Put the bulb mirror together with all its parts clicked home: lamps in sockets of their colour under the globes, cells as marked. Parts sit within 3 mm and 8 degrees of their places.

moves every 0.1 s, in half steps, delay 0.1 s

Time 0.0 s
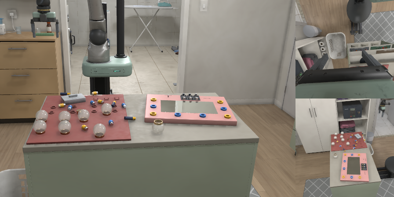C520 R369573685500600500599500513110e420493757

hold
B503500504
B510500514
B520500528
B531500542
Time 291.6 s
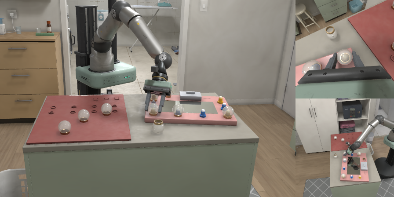C520 R513624557482577439404500529047e473533653

R500472500
R500454503
R500446511500502500500
R503452541500508500500
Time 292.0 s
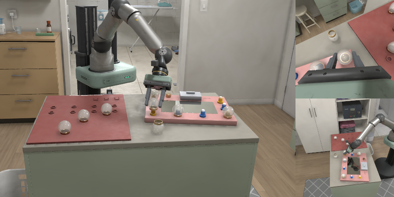C520 R513614558482577439404500529047e472528656

R506468568500512500500
R503484576501514501500e502462537
R499500569501514501500
R496516551500510500500
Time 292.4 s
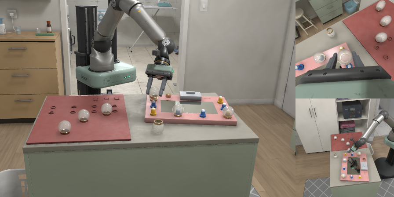C520 R513610573476577441408500538047e472520664

R499524534499506501500
R498522514
R500516503501502501500
R500508500
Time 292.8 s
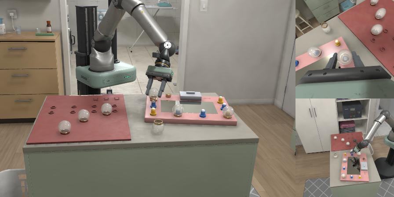C520 R513615577473577441409500541047e474520665

hold
R500500500
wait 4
R500512500
R500524500
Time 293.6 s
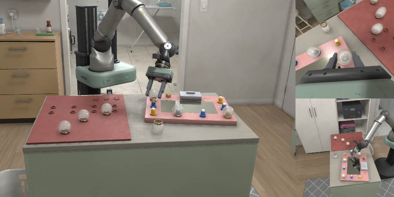C520 R513615577473577442409500541047e475521664

R500530500
R500530500
R500524500
R500516500
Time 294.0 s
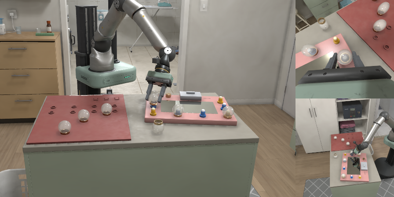C520 R513622577473577442409500541047e476524663

R500508500
hold
hold
hold
R500508500
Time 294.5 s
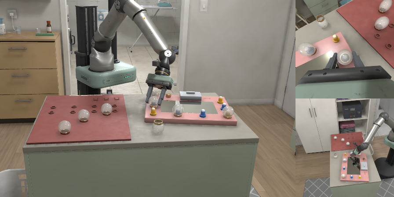C520 R513623577473577442409500541047e477524663

R500516500
R500520500
R500524500
R500526500
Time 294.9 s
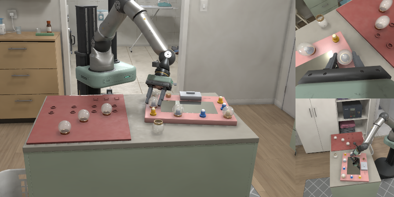C520 R513624577473576441409500541047e478525662

R500524500
R500512500
R500500500
R500496500
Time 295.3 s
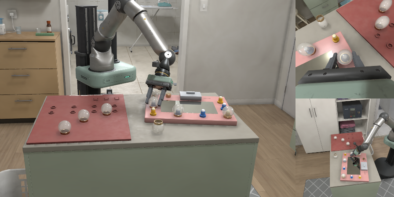C520 R513624577473576441409500541047e477524663

hold
hold
hold
R500486500
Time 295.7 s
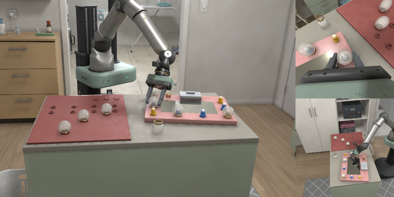C520 R513624577473577442409500541047e477524663

R500470500
R504454498500498500500
R514446494501494499500
R540452480504484498500
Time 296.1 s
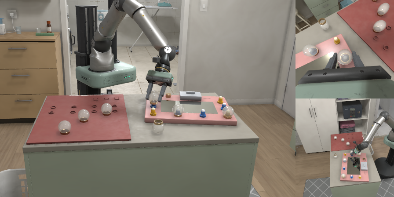C520 R514616577474577441408500540047e475521665

R568464467504470498500
R586476460504464498500
R592484459504460498500
R596492458501458499500
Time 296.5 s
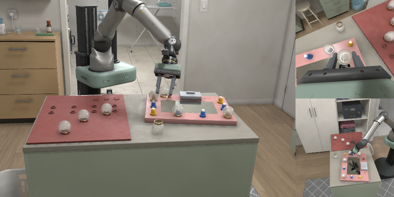C520 R529609570488579440402499518047e476526660

R597496459500458497500
R596500461497458497500
R592506462494460497500
R586510468494464497500
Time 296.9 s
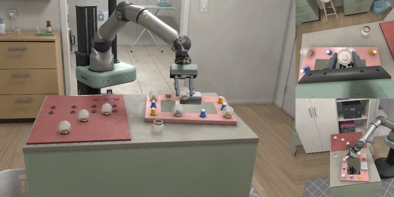C520 R550608561508579440401500487047e480539653

R577514473494468497500
R556522481496476499500
R535528489496484499500
R517524494
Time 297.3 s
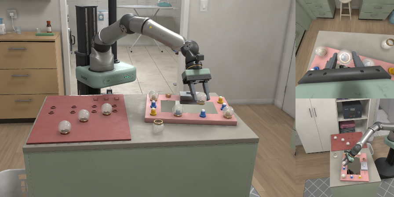C520 R565612556521577440406500466047e485550649

R504518498
hold
R500504500
hold
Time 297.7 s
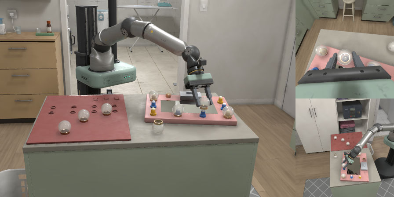C520 R566615555523577440406500465047e485552648

hold
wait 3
R500512500
R499524501
R500532500e497516492
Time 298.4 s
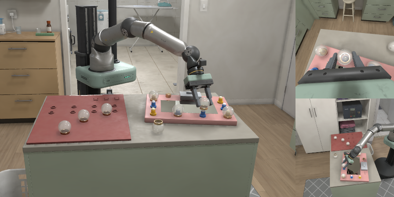C520 R566617555523577440406500465047e486552648

R500530500e498516493
R499524499
R501516501
hold
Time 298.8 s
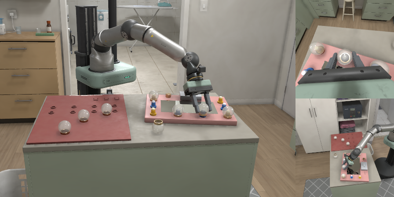C520 R566623555523577440406500465047e486555647

hold
hold
hold
hold
R500510500
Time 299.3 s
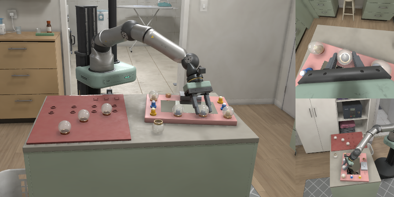C520 R566623555523577440406500465047e486555647

R500520500
R500524500
R500532500
R500534500
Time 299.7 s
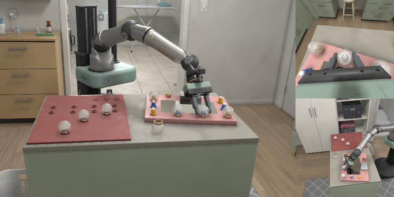C520 R566624555523575439406500465047e486555647

R500530500
R500516500
R500502500
R500498500
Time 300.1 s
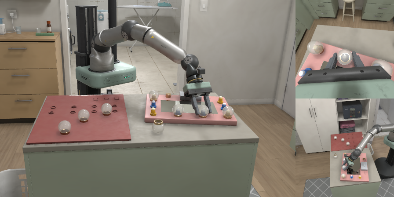C520 R566624555523576439406500465047e486555647

hold
hold
hold
R500500500500500500510
R500500500500500500508
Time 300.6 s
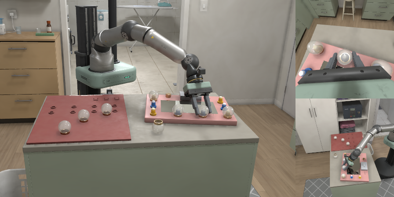C520 R566624555523577440406500465055e486556647

hold
R500496500
R500484500
R499468501
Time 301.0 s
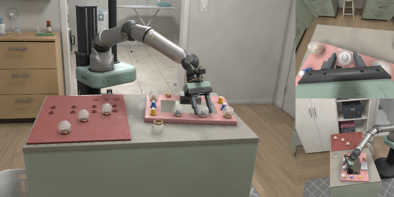C520 R566623555523577440406500465055e486555647

R490452499500502500500
R477442495503506500500
R444448492506516500500
R415460489506526500503
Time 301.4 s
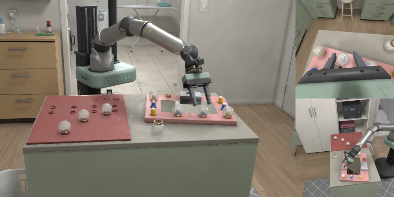C520 R560611554519578440404501471055e482548648

R396470489506530500500
R393478492507532501503
R389484493507534501500
R389486496506534500500e455460508
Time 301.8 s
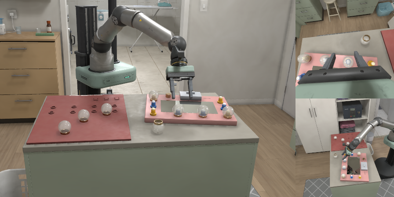C520 R536606552505580441400502495060e472536650

R390490502506534500500e456462509
R391492506504534501500e462462512
R391494509504536501500
R389496512504536501500
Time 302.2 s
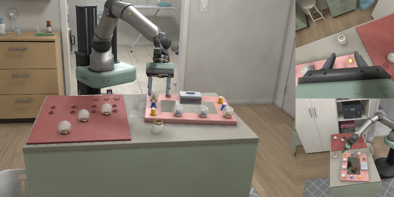C520 R511604553489582444402502522060e463527653

R390500516501536501500
R392500520501536501500
R392502523501536501500
R392504526501536501500
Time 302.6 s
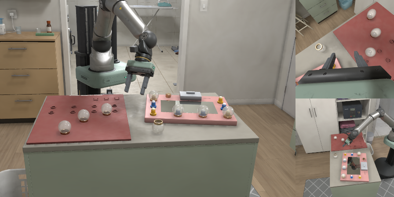C520 R487604558474583450412502548060e457520657

R401508528500534503500
R409510528500532503500
R425516526500526503500
R443522521500520503500
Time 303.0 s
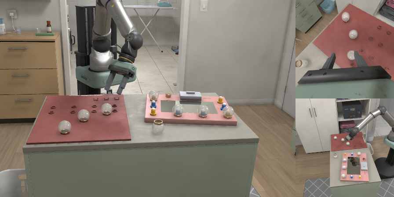C520 R466606564462582457426501567060e453516660

R469534513500512503500
R492544503
R500536500500500500500
R500522500
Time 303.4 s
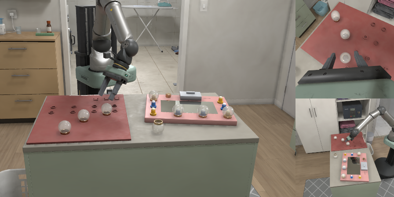C520 R462614565459582459430500571060e454518659

R501510501
R503504500
hold
hold
hold
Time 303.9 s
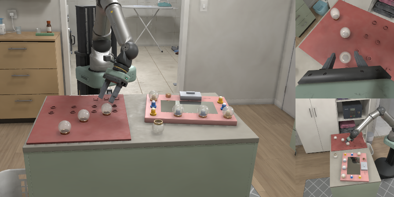C520 R463616565459582459429500571060e454519658

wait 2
R500518500
R499536499
R499548499
R500550500
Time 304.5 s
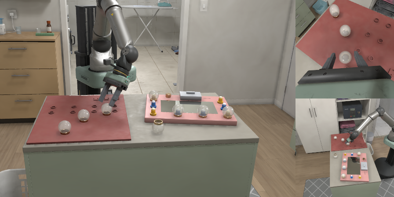C520 R462622565459582459429500571060e455522656

R500538500e501518484
R500524500
R500510500
hold
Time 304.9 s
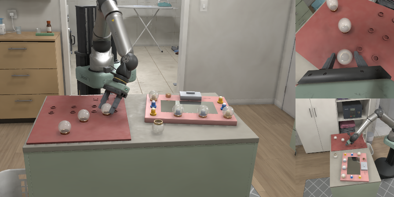C520 R463628565459582459429500571060e456524653

hold
R499500499500500500490
hold
hold
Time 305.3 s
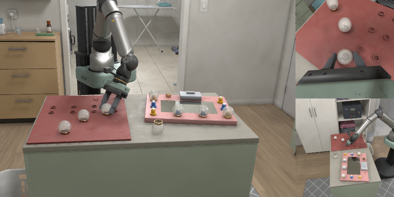C520 R462628565459582459429500571050e456525653

hold
R500500500500500500483
hold
hold
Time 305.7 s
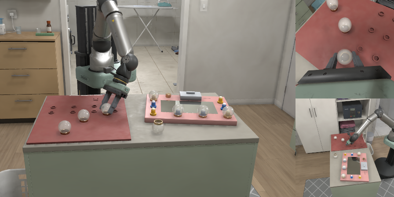C520 R462628565459582459429500571045e456525653

hold
R500486500
R503470500
R517446496
R534432490
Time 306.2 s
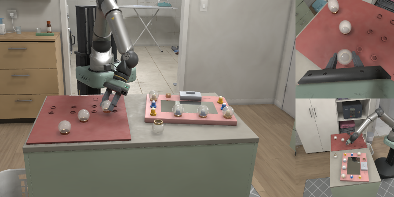C520 R464622564459582459429500571045e455522655

R560436485501502499500
R583450478
R597466478
R601478482
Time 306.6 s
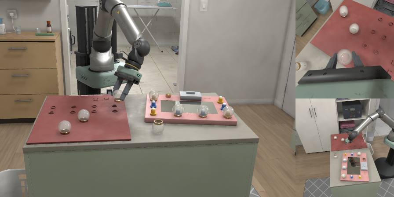C520 R481610560460582460430500571045e461525654

R601490484499502501500
R601498487
R592506492
R579512497
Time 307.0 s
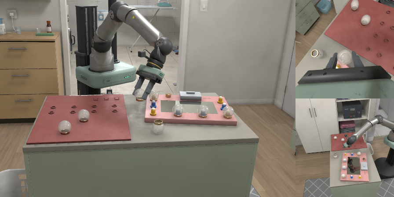C520 R503609558459582460431500572045e475537651

R559520497500502500500
R537526498
R515524498
R506516500
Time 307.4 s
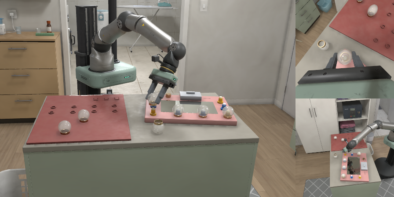C520 R512614557458582461431500573045e481545649

R500508500
hold
R499500499
hold
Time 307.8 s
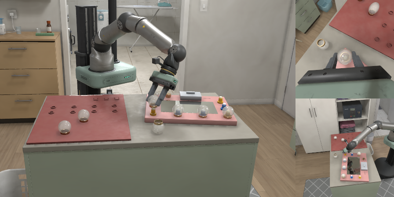C520 R512615557458582461431500573045e481546649

hold
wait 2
R500512500
R501524501
R501532501
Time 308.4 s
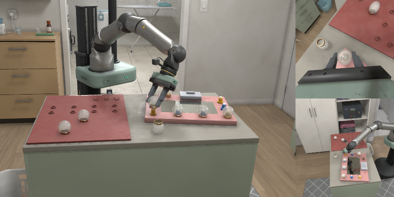C520 R512618557458582461431500573045e482547649

R500530500
R499524499
R500516500
R499508501
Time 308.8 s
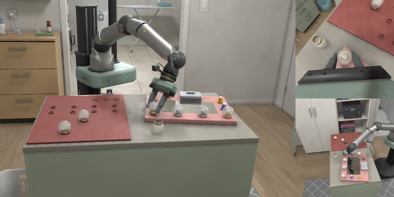C520 R512623557458582461431500573045e482549648

hold
R501508501500500500500
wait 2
R500506500
R501504499
R503504500
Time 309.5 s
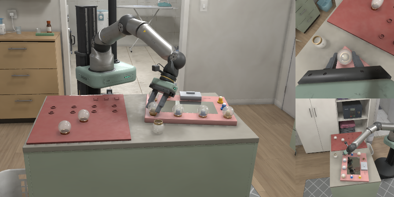C520 R512623557458582460431500573045e482549648

R503502503
R502502504
R499504504
R497502500
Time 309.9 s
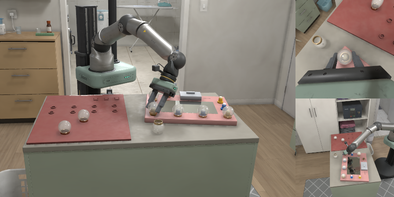C520 R512623558458582460431500573045e482548648

R497498497
R500498497
R503500497
R503502500
